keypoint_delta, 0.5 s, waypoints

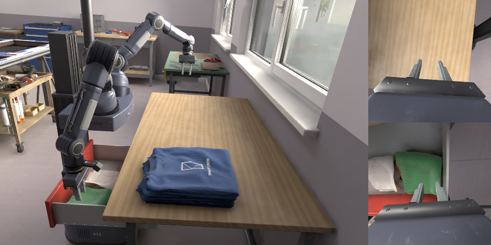R -347 660 760, 1 99 10, -3 10 -99, 30. L 41 409 1744, 0 91 -42, -100 0 1, 40. Base. Camera 1421, 3 41 91, 100 -7 0

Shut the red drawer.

R465400556540501481512497486 L500500501500500499500500499 B500500500
